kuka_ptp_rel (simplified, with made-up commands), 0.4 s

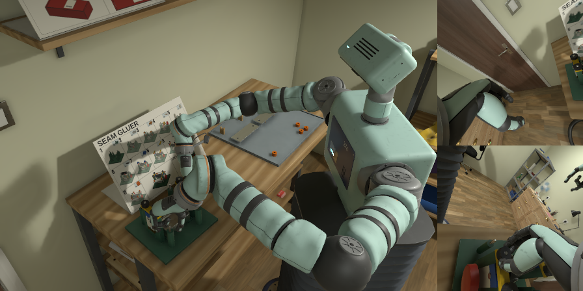R joints 62 40 -49 76 121 -86 -28, 525 -98 158, 0 -1 -100, -2 100 -1, 19, tips 12 23 104, 20 56 105, 5 54 104. L joints 94 71 -75 101 99 -82 79, 558 233 347, 0 0 -100, -100 0 0, 21, tips 13 -16 104, 13 -62 105, 5 -37 62. Torso joints 311. Base. Camera 462 763 992, -3 -79 -61, -100 4 0

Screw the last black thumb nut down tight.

R: PTP_REL {A1 -2.90, A2 6.30, A3 -4.53, A4 20.90, A5 -39.06, A6 12.15, A7 64.00}
R: GRIP(3.2)
R: SET_thumb({thumb_x 0.5, thumb_y 5.1, thumb_z -1.8})
R: SET_index({index_x -0.4, index_y -3.8, index_z -1.3})
R: SET_middle({middle_x 0.1, middle_y -2.7, middle_z -0.3})
L: PTP_REL {A1 -0.08, A2 -0.09, A3 -0.01, A4 -0.23, A5 -0.02, A6 0.10, A7 -0.19}
L: GRIP(20.8)
